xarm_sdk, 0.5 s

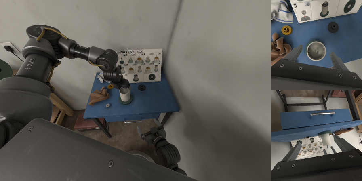R 346 19 870, 67 57 -47, -65 76 0, 110. L 526 248 958, 42 -2 -91, -4 -100 0, 94. Base. Head 18 50. Camera 123 24 1457, 61 20 -77, 31 -95 0
right.set_servo_cartesian([345.8, 19.1, 869.7, 179.5, 62.0, -140.1])
right.set_gripper_position(850)
left.set_servo_cartesian([526.0, 248.3, 957.9, -180.0, -24.8, -2.2])
left.set_gripper_position(724)
base.move(0.0, 0.0, 0.0)
head.move(17.9, 50.1)

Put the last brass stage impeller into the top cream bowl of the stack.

right.set_servo_cartesian([345.7, 19.1, 869.7, 179.5, 62.0, -140.1])
left.set_servo_cartesian([561.6, 321.3, 981.5, -180.1, -24.9, 8.9])
base.move(0.1, 0.0, 0.0)
